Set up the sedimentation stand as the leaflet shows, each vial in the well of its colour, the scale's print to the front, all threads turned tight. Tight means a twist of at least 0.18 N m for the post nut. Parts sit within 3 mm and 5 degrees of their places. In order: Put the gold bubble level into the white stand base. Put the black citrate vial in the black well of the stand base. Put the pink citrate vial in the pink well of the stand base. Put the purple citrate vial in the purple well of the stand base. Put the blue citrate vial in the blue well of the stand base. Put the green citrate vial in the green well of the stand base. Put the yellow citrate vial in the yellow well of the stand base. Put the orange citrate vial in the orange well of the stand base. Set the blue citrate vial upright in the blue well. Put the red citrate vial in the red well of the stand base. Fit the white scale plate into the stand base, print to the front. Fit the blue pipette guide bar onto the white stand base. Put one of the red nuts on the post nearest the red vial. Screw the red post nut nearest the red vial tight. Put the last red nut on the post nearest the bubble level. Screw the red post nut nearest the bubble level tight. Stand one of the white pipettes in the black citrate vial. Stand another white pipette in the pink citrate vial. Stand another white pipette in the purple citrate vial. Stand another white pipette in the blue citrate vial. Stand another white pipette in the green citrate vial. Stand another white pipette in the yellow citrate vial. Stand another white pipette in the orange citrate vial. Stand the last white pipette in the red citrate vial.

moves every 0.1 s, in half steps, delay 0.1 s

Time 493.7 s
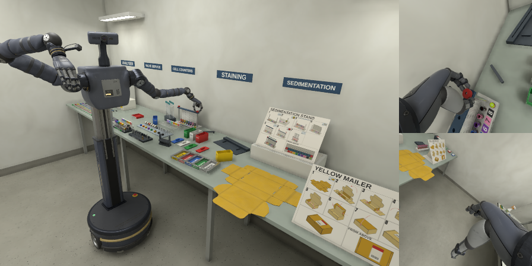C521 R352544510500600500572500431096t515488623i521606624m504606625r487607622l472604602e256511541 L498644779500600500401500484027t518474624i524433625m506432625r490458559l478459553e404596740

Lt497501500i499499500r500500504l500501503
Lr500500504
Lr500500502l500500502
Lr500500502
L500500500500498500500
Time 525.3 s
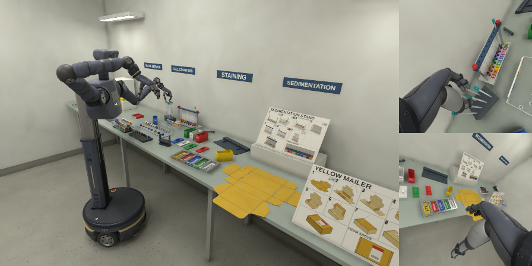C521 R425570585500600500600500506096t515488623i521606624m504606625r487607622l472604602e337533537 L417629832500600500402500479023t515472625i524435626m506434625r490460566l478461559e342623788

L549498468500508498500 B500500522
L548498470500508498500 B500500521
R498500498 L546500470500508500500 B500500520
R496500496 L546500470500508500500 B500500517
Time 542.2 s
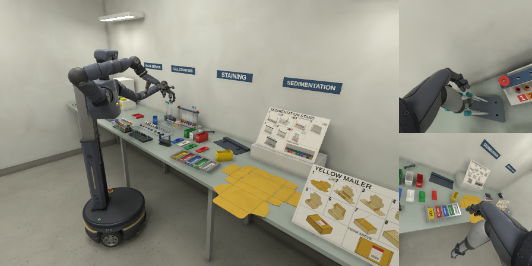C521 R431570594500600500599500514096t515488623i521606624m504606625r487607622l472604602e347537538 L428637841500600499447500415023t515472625i523435626m506434626r490460566l479461560e347617789

L500512500
L500504500
hold
hold
Lt500495500i500505500m500505500
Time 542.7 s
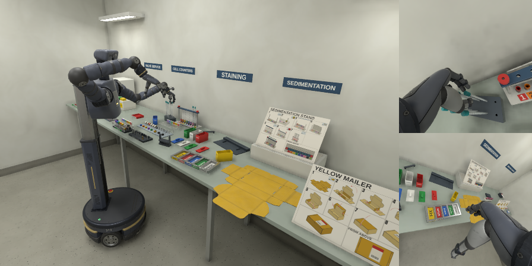C521 R431570594500600500599500514096t515488623i521606624m504606625r487607622l472604602e347537538 L428639841500600499447500415023t515472625i523435626m506434626r490460566l479461560e346618789

Lt500494500i500506500m500506500
Lt500494500i500506500m500506500
Lt500495500i500506500m500506500
Lt500495500i500506500m500506500
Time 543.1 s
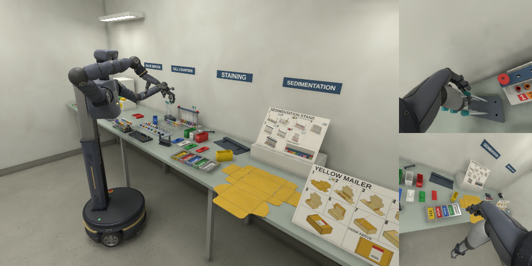C521 R431570594500600500599500514096t515488623i521606624m504606625r487607622l472604602e347537538 L428639841500600499447500415009t515465625i523442626m506442626r490460566l479461560e346618789

Lt500495500i500506500m500506500
Lt500497499i500503499m500502499
Lt501493497i499503498m500503497r500500498l500500499
Lt501492497r500500497l500500497
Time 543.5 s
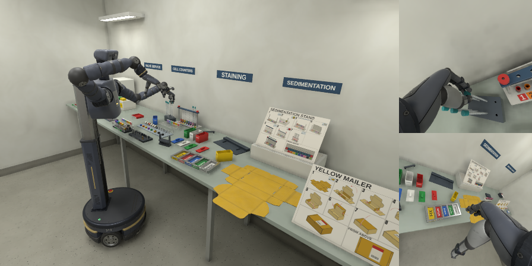C521 R431570594500600500599500514096t515488623i521606624m504606625r487607622l472604602e347537538 L428639841500600499447500415005t515464625i524445626m506444626r490460566l479461559e346618789

Lr500500497
Lt500494498m500503499r500500497l501500497
Lr500500497
hold
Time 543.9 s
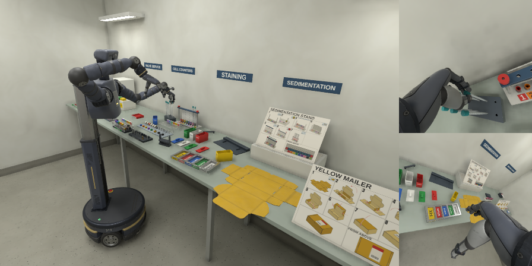C521 R431570594500600500599500514096t515488623i521606624m504606625r487607622l472604602e347537538 L428639841500600499447500415005t515464624i523445625m506444625r490460562l479461556e346618789

Li500503499r500499498l500499498
hold
hold
Lt499499500i499503499m499500500
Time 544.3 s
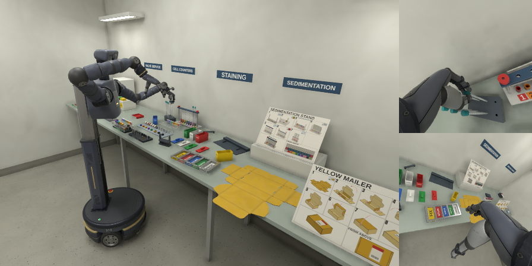C521 R431570594500600500599500514096t515488623i521606624m504606625r487607622l472604602e347537538 L428639841500600499447500415004t515464624i524445625m506444625r490459560l479460554e346618789

hold
hold
Lt499499501i499503499
Lt499499500
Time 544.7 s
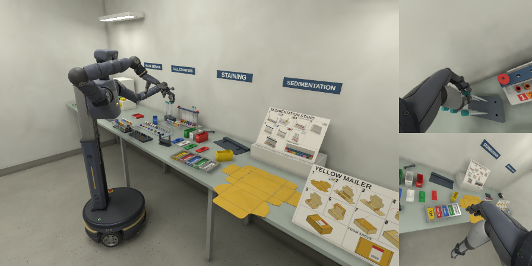C521 R431570594500600500599500514096t515488623i521606624m504606625r487607622l472604602e347537538 L428639841500600499447500415006t514465625i523446625m505444626r490459560l479460554e346618789

Lt500496500i499503499
hold
hold
hold
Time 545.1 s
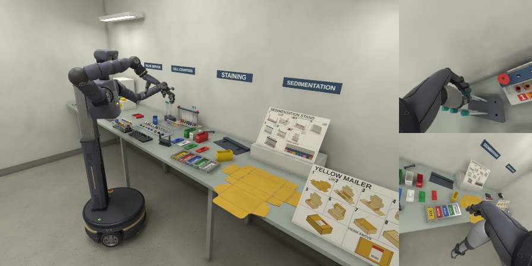C521 R431570594500600500599500514096t515488623i521606624m504606625r487607622l472604602e347537538 L428639841500600499447500415005t513464626i523446625m505443626r490459560l479460554e346618789

L500484500
L500468500
L500454500
L500448498
L500448500
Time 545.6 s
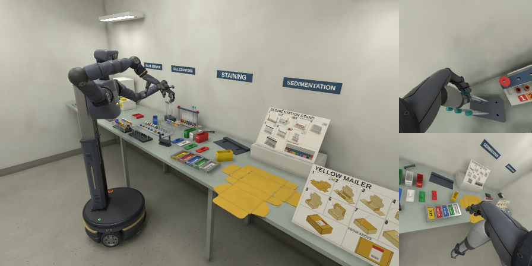C521 R431570594500600500599500514096t515488623i521606624m504606625r487607622l472604602e347537538 L428632841500600499447500415005t513464626i523446625m505443626r490459560l479460554e348615790

L500456500
L500474500
L500490500
L500498500
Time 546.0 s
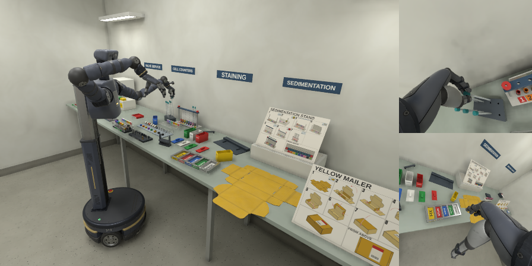C521 R431570594500600500599500514096t515488623i521606624m504606625r487607622l472604602e347537538 L428624841501600499447500415005t513464626i523446625m505443626r490459560l479460554e350612791

hold
hold
hold
hold
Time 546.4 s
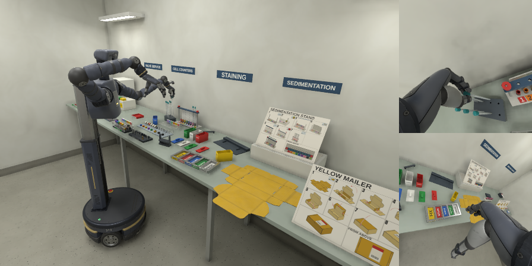C521 R431570594500600500599500514096t515488623i521606624m504606625r487607622l472604602e347537538 L428624841500600499447500415005t513464626i523446625m505443626r490459560l479460554e350612791

L501488490
L504476476
L508458455500502500500
L513446439500504502500
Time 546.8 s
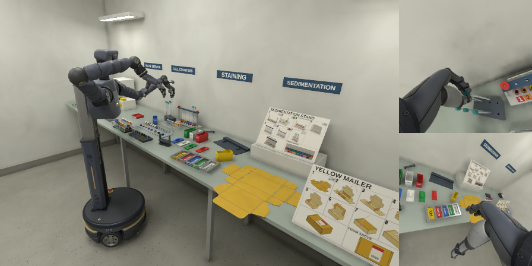C521 R431570594500600500599500514096t515488623i521606624m504606625r487607622l472604602e347537538 L429621839500600499447500415005t513464626i523446625m505443626r490459560l479460554e351612791

L522436430500510502500
L530434427498514502500
L538432429498518504500
L546436432498520504500
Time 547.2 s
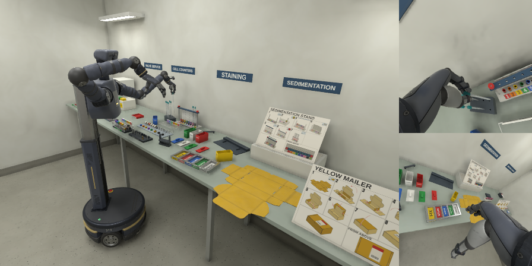C521 R431570594500600500599500514096t515488623i521606624m504606625r487607622l472604602e347537538 L433609825499600499442499418005t513464626i523446625m505443626r490459560l479460554e357608789

L557440437498520504500
L565446440498520502500
L573452444498520502500
L582460447498520502500
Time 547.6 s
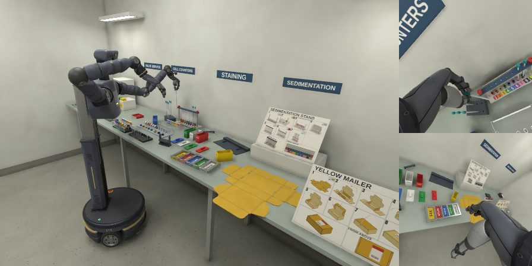C521 R431570594500600500599500514096t515488623i521606624m504606625r487607622l472604602e347537538 L447594810496600499429496429005t513464626i523446625m505443626r490459560l479460554e375597782

L588470450500518502500
L591478456500516502500
L593488460500510500500
L591496462
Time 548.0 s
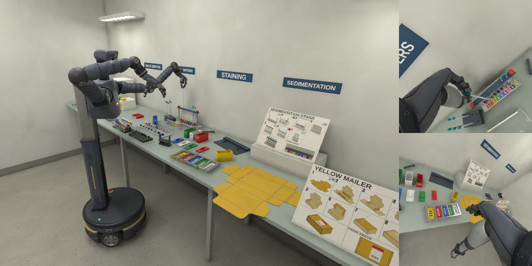C521 R431570594500600500599500514096t515488623i521606624m504606625r487607622l472604602e347537538 L466588799493600498421494439005t513464626i523446625m505443626r490459560l479460554e389585771

L578502469
L558508479
L531516489
L512520497
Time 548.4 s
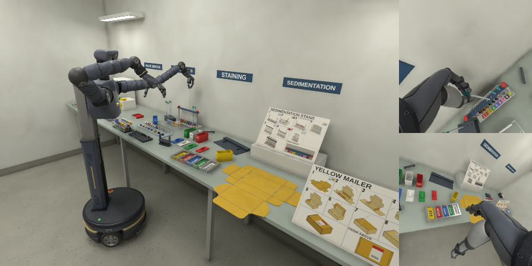C521 R431570593500600500599500514096t515488623i521606624m504606625r487607622l472604602e347537538 L481589793493600499420494440005t513464626i523446625m505443626r490459560l479460554e395575761

L502516502
L500508502500502500500
hold
L500502500500500500500
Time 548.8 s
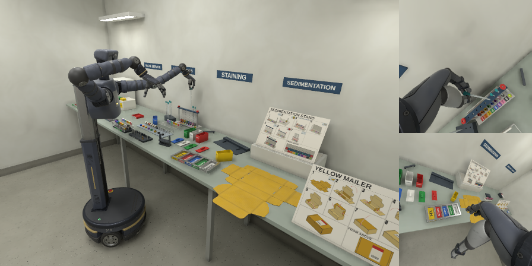C521 R431570594500600500599500514096t515488623i521606624m504606625r487607622l472604602e347537538 L481592793494600499420494440005t513464626i523446625m505443626r490459560l479460554e395577761

hold
hold
hold
hold
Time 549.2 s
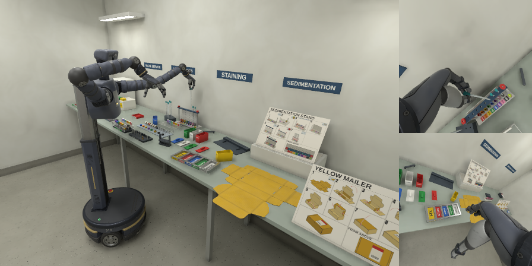C521 R431570594500600500599500514096t515488623i521606624m504606625r487607622l472604602e347537538 L481592793494600499420494440005t513464626i523446625m505443626r490459560l479460554e395577761

L501506506
L501510510
L501510510
L500508504
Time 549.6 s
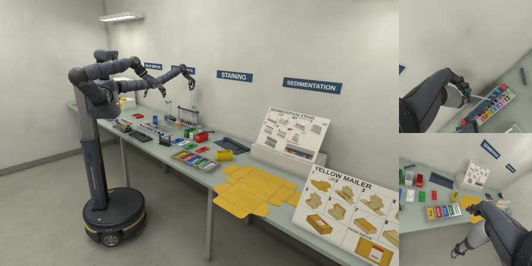C521 R431570594500600500599500514096t515488623i521606624m504606625r487607622l472604602e347537538 L482593795494600499420494440005t513464626i523446625m505443626r490459560l479460554e395577761

L498508500
L498508500
L500506500
L500506500
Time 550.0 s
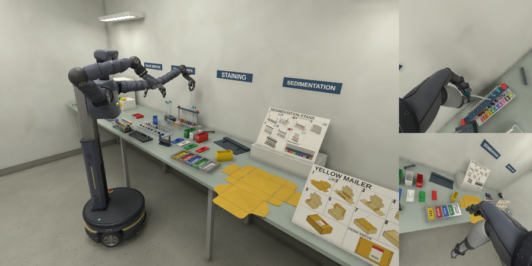C521 R431570594500600500599500514096t515488623i521606624m504606625r487607622l472604602e347537538 L482595795494600499420494440005t513464626i523446625m505443626r490459560l479460554e395579762

L500504500
hold
hold
hold
L500514500
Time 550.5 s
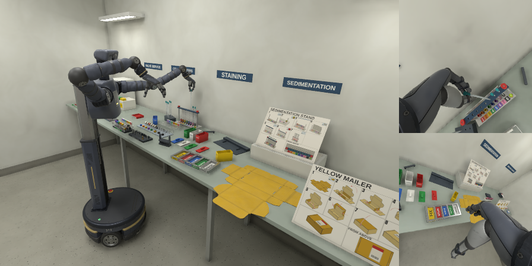C521 R431570594500600500599500514096t515488623i521606624m504606625r487607622l472604602e347537538 L482596795494600499420494440005t513464626i523446625m505443626r490459560l479460554e395579762

L500530500
L500550500
L500562500
L500572500
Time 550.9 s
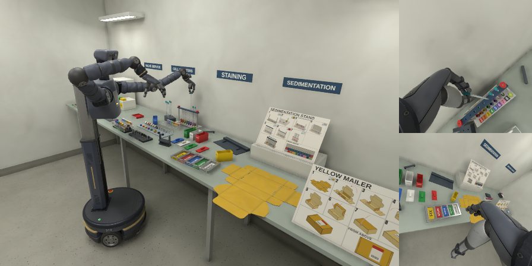C521 R431570594500600500599500514096t515488623i521606624m504606625r487607622l472604602e347537538 L482605795494600499420494440005t513464626i523446625m505443626r490459560l479460554e394587763

L500572500
L500572500
L500570500e485538509
L498562500
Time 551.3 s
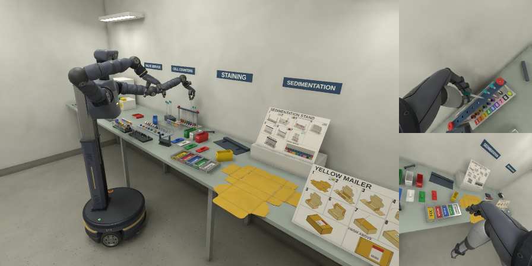C521 R431570594500600500599500514096t515488623i521606624m504606625r487607622l472604602e347537538 L482621795494600499420494440005t513464626i523446625m505443626r490459560l479460554e391597765

L498552500
L500548500
L500544500
L500538498
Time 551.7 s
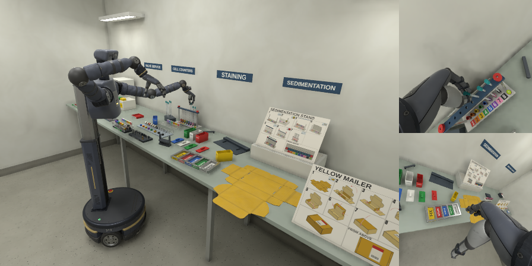C521 R431570594500600500599500514096t515488623i521606624m504606625r487607622l472604602e347537538 L482632795494600499420494440005t513464626i523446625m505443626r490459560l479460554e389602765

L500532500
L500518500
hold
hold
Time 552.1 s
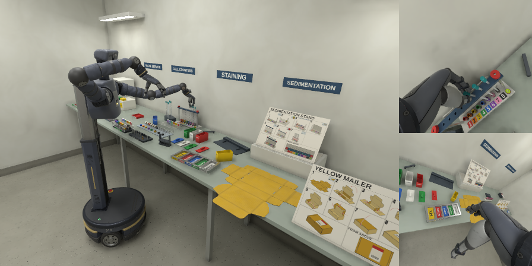C521 R431570594500600500599500514096t515488623i521606624m504606625r487607622l472604602e347537538 L482636795494600499420494440005t513465626i523446625m505443626r490459560l479460554e388605765

hold
Lt500501500i499501500
Lt500501500i500501500m500501500
L500498502t500501500i500498500m500498500
Lt500502500i500497500m500496500
Lt500503500i500495500m500495500
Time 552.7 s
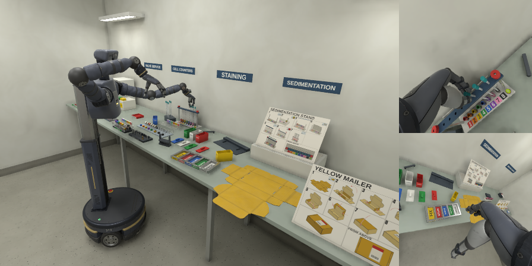C521 R431570594500600500599500514096t515488623i521606624m504606625r487607622l472604602e347537538 L482636795494600499420494440009t513467626i523445625m505441626r490459560l479460554e388604765

Lt501507499i500492500m500492500r500500502l500500501
Li501492500r500500504l500500502
Lt501503499m501497500r500500504
Lt501500499r500501503l500500502
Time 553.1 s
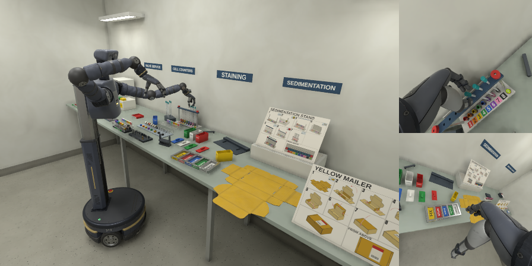C521 R431570594500600500599500514096t515488623i521606624m504606625r487607622l472604602e347537538 L482636795494600499420494440023t514473625i523436625m506434626r491459563l479460556e388604765

Lr500500502
Lr500500502l500500502
hold
L500492500l500500502
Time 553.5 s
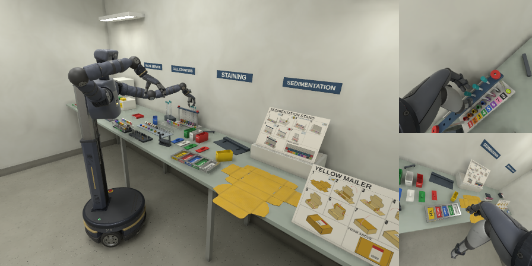C521 R431570594500600500599500514096t515488623i521606624m504606625r487607622l472604602e347537538 L482636795494600499420494440022t514472624i524435625m506434626r491460566l478460558e388604765

L500478500
L498468500l500501501
L496468502
L489472511
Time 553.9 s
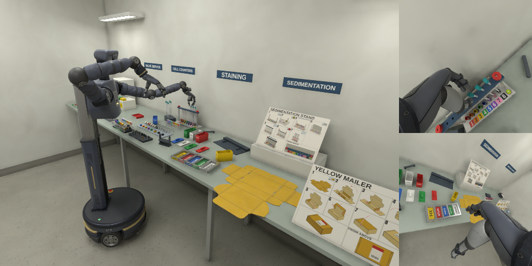C521 R431570594500600500599500514096t515488623i521606624m504606625r487607622l472604602e347537538 L481630795494600499420494440022t515472624i524435625m506434626r491460566l478461559e389602765

L474478524500498498500
L455482540
L438484555500496498500
L425486563500496498500
